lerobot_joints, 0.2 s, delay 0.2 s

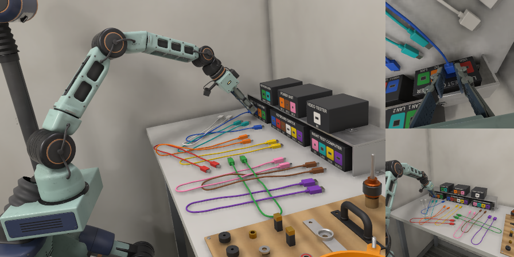R joints -44 40 -13 73 -9 34 30, 674 377 49, 58 12 -81, -21 98 0, 25. Torso joints 145. Base. Camera 464 -976 444, -2 95 -32, 99 -3 -14
{"j1.pos": -43.5, "j2.pos": 40.0, "j3.pos": -13.4, "j4.pos": 73.1, "j5.pos": -9.1, "j6.pos": 34.4, "j7.pos": 29.7, "grip.pos": 18, "t1.pos": 145.3, "forward.pos": 0.0, "left.pos": 0.0, "turn_left.pos": 0.0}

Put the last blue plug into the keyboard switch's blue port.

{"j1.pos": -44.0, "j2.pos": 37.0, "j3.pos": -14.2, "j4.pos": 75.2, "j5.pos": -9.4, "j6.pos": 35.5, "j7.pos": 30.2, "grip.pos": 20, "t1.pos": 145.4, "forward.pos": -0.2, "left.pos": 0.0, "turn_left.pos": 0.0}
